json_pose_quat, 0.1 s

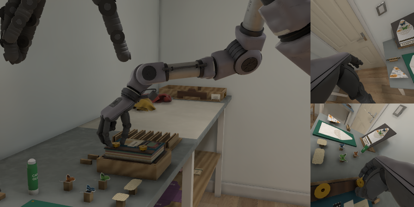R 421 -418 96, 0 -2 -100, 94 34 -1, 28, tips 15 25 124, 22 68 125, 5 68 125, -11 40 66, -27 38 59. L 526 209 393, 0 -1 -100, -100 0 0, 96, tips 15 12 123, 26 -105 124, 5 -106 125, -16 -106 122, -40 -102 103. Base. Camera 515 620 407, -20 -96 -18, -98 20 1
{"right": {"position": [0.421, -0.418, 0.096], "rotation": [0.004, 0.575, 0.818, -0.009], "gripper": 0.028, "thumb": [0.015, 0.025, 0.124], "index": [0.022, 0.068, 0.125], "middle": [0.005, 0.068, 0.125], "ring": [-0.011, 0.040, 0.066], "little": [-0.027, 0.038, 0.059]}, "left": {"position": [0.526, 0.209, 0.393], "rotation": [0.002, 0.709, -0.705, 0.003], "gripper": 0.096, "thumb": [0.015, 0.012, 0.123], "index": [0.026, -0.105, 0.124], "middle": [0.005, -0.106, 0.125], "ring": [-0.016, -0.106, 0.122], "little": [-0.040, -0.102, 0.103]}, "base": [0.000, 0.000, 0.000]}

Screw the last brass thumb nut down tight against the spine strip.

{"right": {"position": [0.420, -0.416, 0.097], "rotation": [-0.002, 0.364, 0.931, -0.003], "middle": [0.005, 0.069, 0.125]}, "left": {"position": [0.527, 0.210, 0.393]}}
